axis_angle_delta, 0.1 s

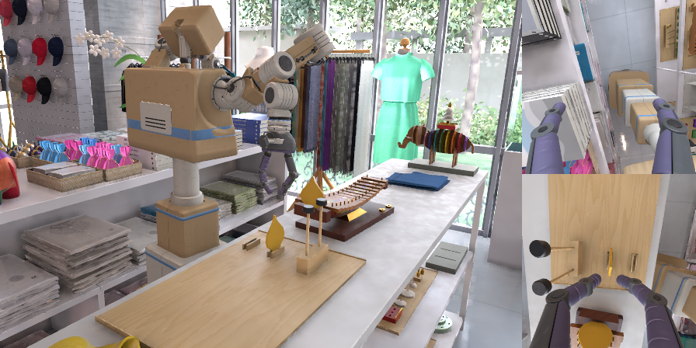R -155 -597 185, -13 -8 -99, -18 98 -5, 22, tips 0 -20 146, 0 19 147. L 333 239 255, 0 0 -100, 0 -100 0, 126, tips 0 75 146, 0 -74 147. Base. Camera -943 -1289 498, 70 67 -25, 69 -72 1

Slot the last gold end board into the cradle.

right position: -0.4 -0.2 -3.9; rotation: -0.19 0.08 -0.98 1.7; gripper: 2.2; thumb: 0.0 0.0 0.0; index: 0.0 0.0 0.0
left position: 0.0 0.0 0.0; rotation: 0.76 -0.65 0.02 0.1
base: 0.0 0.0 0.0
